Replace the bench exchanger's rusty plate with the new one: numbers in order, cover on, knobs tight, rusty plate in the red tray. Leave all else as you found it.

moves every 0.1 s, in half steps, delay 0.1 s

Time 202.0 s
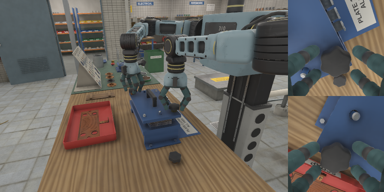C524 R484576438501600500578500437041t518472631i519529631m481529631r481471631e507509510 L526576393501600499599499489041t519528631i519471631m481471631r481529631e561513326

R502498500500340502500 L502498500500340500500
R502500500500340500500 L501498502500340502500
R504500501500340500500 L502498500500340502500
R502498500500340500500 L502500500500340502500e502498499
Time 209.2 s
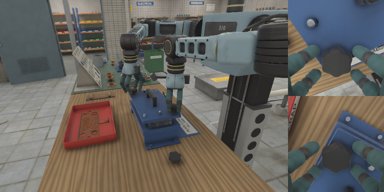C524 R484576438500600500566500575041t519471631i519529631m481528631r481471631e506511510 L526576393501600501512499599042t519529631i519471631m481471631r481529631e561514325

R501498502500398502500t500512500i500488500m500488500r500512500 L502498500498398500500t500489500i500512500m500511500r500488500
R502498500500446500500i500488500r500512500 L501500502498446500500t500489500m500511500r500488500
R502498500500484500500t500507498i500489497m500489497r500511497 L501498502500486502500t500498500i500504499m500503500r500496499
R502500500500512500500t500514494i500478491m500477490r500521491 L502500500500512502500t500492497i500514495m500513496r500485494
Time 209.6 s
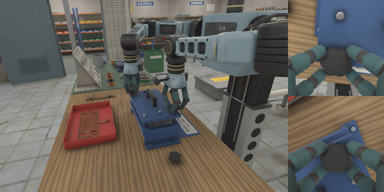C524 R484576438500600500519500598025t519480632i519521632m481521632r481480632e507511510 L526576393501600500460500592025t519521631i519479631m481480631r481521632e561514325

R502500500500552500500t500522488i500467481m500465480r500533481 L502500499500552500500t500485493i500525488m500524489r500474487
R502498500500594500500t499523488i500466480m500465479r500534480 L502500499500594500500t500484493i500525488
R502496500500624500500t499521490i500466481 L502498500500624500500m500523489r500474488
R502496500500636500500m500466480 L502498500500638500500t499484493i500526487m500525487r500471486
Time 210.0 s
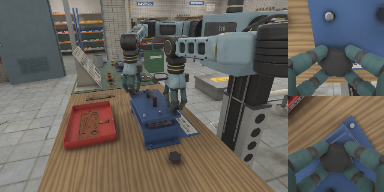C524 R484577438500600500548500588018t520483629i519518630m481518630r481482630e506511510 L526577393501600500490500600020t519518629i519482630m481482630r481519630e561514325

R502496500500642500500r500533480 L502498500500642500500t499482492i500530485m500529485r500468483e498494501
R502496500500644500500e500492498 L502498500500644500500t499480491i500532482m500531483r500466481
R502496500500644500500 L502498500500646500500r500467481
R502496500500644500500 L502498500500646500500
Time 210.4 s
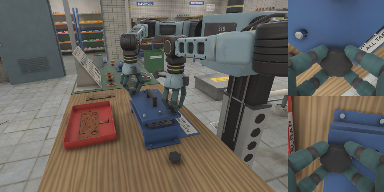C524 R484577438500600500596500528018t520483629i519518630m481518630r481483630e507511510 L526577393501600500564500577019t519518629i519483629m481483629r481518630e561514326

R502496500500644500500 L504498501500646500500
R502496499502644500500 L504498499502644500500e502494499
R502496499502644500500 L504498499500644500500
R502496499500644500500 L504498499500644500500
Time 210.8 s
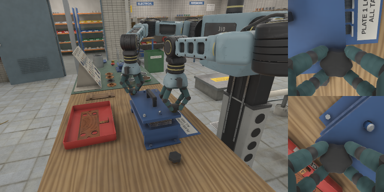C524 R483577438500600500587500451018t520483629i519518630m481518630r481483630e507510510 L526577393500600500600500507019t519518629i519483630m481483629r481518630e561514326

R504496499500644500500 L502498499500646500500
R502496500500638500500t499515494i500474487m500473487r500526487 L502498499500640500500t499485494i500525488m500524488r500474487
R502496499500608500500t500505499i500491497m500490497r500509497 L502498499500608500500t500495498i500509497m500509497r500491497
R502496499500572500500t500499500i500501500m500501500r500499500 L502498499500572500500t500501500i500499500m500499500r500501500
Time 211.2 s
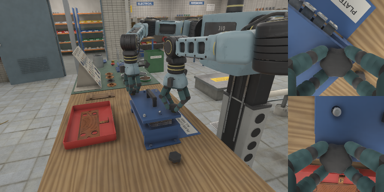C524 R483577438500600500527500404019t520483629i519518630m481518630r481482630e507510510 L526577393500600500575500434019t519518629i519482630m481483629r481518630e561513326

Rt500497500i500503500m500503500r500497500 Lt500503500i500497500m500497500r500503500
R502498500500516500500t500496500i500505500m500505500r500496500 Lt500505500i500496500m500495500r500505500
R504498501t499492500i500509500m500509500r500492500 L504498501500506500500t499509501i500493500m500491500r500508500
Rt499491500i500509500r500491500 Lt499510502i500492501m500490501
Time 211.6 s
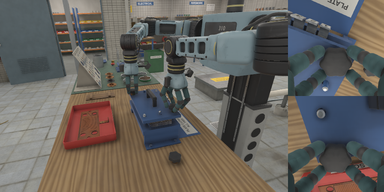C524 R483577438500600500505500400027t520478630i519522630m481522631r481478631e506510510 L526577393500600500559500419028t519522629i519478630m481478630r481522630e561513325

Rt499494501i500505501 Lt499505502m500494501r500505501
Rr500497501 Li500497501
R502488500t500499501i500502501m500502501r500498501 L502488500500498500500t500501500i500498500m500498500r500503500
R502468500500498500500m500501500r500499500 L502466500500494500500m500499500r500502500
